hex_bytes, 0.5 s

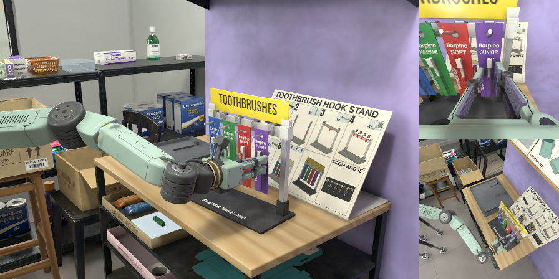R 112 357 961, 72 9 69, 69 0 -73, 22. Base. Camera 1350, 0 29 96, 100 0 0

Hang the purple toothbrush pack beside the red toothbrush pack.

807802800800800800C0A800800800
